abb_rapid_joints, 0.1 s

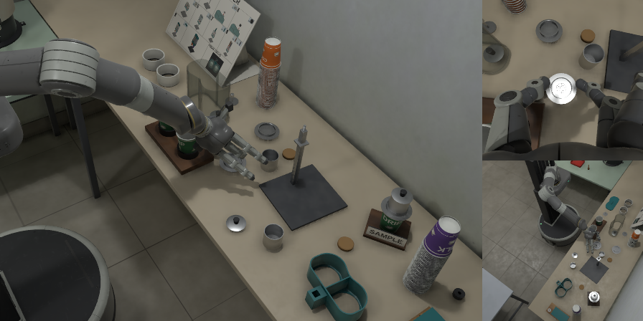R joints 62 62 42 103 46 -10 -4, 699 -257 85, 64 3 -77, 5 -100 1, 48, tips 0 -36 176, 30 125 157, 0 35 178, -30 125 157. Torso joints 789. Base. Camera 2 -1152 1217, 44 53 -73, 81 -58 6
MoveAbsJ [62.4,62.1,41.7,103.1,45.7,-10.1,-3.8], vmax, fine, tool0;
g_MoveTo 48.4;
Set_thumb [0.0,-36.4,176.2];
Set_index [30.3,124.8,156.7];
Set_middle [0.0,35.4,178.2];
Set_ring [-30.3,124.8,156.7];
Set_torso [789.0];
Set_base [0.0,0.0,0.0];

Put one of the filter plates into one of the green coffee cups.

MoveAbsJ [63.7,65.8,42.9,102.4,43.4,-11.9,-3.9], vmax, fine, tool0;
g_MoveTo 72.5;
Set_thumb [0.0,-49.0,176.0];
Set_index [30.3,124.8,156.6];
Set_middle [0.0,46.8,178.1];
Set_ring [-30.3,124.9,156.6];
